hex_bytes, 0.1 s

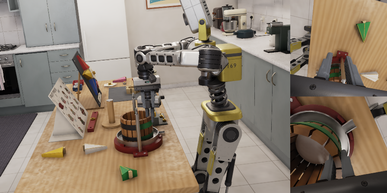R -25 643 1691, 0 100 1, 97 0 -25, 12. L -25 484 1457, 0 100 0, -100 0 -8, 27. Base. Camera 776, -2 29 96, 100 8 0

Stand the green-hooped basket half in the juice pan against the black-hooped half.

8087F980D7F87FC819C17800800800800800800C0B800800800
